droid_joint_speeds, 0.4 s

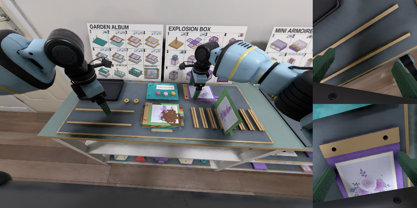R joints 122 21 -93 59 90 -85 -52, 663 -176 31, 0 0 -100, 100 0 0, 107. L joints 122 51 -79 115 93 -99 20, 474 231 117, 0 0 -100, -70 -71 0, 98. Torso joints 295. Base. Head 3 51. Camera 224 4 440, 63 3 -78, 5 -100 0

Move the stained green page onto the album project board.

[0.05, 0.01, 0.03, 0.02, 0.01, -0.07, 0.01, 0.03, 0.01, -0.19, 0.01, -0.06, 0.00, -0.03, -0.12, 0.02, 0.000, 0.000, 0.000, 0.000, 0.00, 0.00]
